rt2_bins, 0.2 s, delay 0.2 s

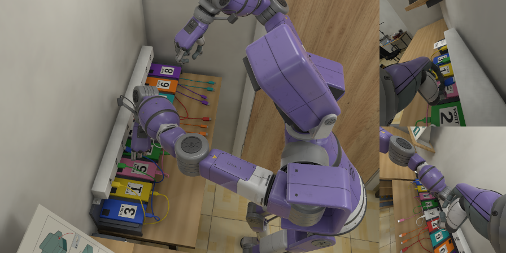R 398 -224 1264, -1 0 -100, 70 71 -1, 4, tips 18 33 107, 18 61 108, 6 44 74, -10 40 66. L 554 -17 989, 19 2 -98, 23 -97 2, 0, tips 16 -38 107, 21 -51 108, 7 -45 62, -10 -43 55. Base. Camera 256 595 2078, 10 -57 -82, -98 -17 0

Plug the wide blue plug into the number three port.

0 128 128 128 128 128 128 244 128 128 128 128 128 128 128 128 128 128 128 128 127 128 132 128 128 128 255 128 127 127 128 130 127 128 128 128 128 128 128 128 128 128
